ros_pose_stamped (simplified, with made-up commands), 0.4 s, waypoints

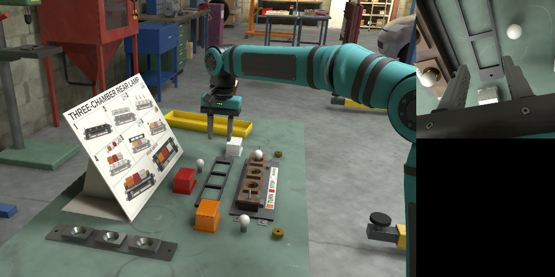R 373 -611 124, 0 0 -100, 92 -40 0, 44. Camera 604 386 546, -18 -90 -39, -98 18 3
pose: {position: {x: 0.3726, y: -0.6106, z: 0.1239}, orientation: {x: 0.835, y: 0.550, z: 0.000, w: 0.001}}
gripper: {position: 0.0444}

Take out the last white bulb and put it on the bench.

pose: {position: {x: 0.2671, y: -0.5923, z: 0.1230}, orientation: {x: 0.835, y: 0.550, z: -0.001, w: 0.000}}
